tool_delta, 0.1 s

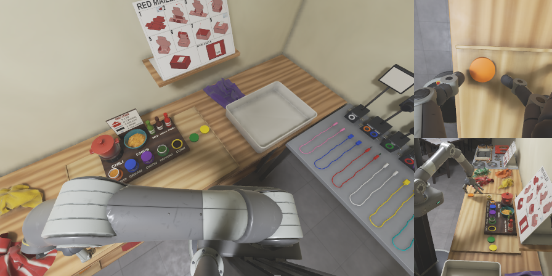R -510 857 -7, -10 99 -6, -52 0 86, 68, tips 0 -47 176, 30 125 157, 0 44 178, -30 121 160. Base. Camera 922, 0 86 51, 100 0 0

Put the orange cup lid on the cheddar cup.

R505497508500500498501t500500500i500500500m500501500r500504496 B500500500
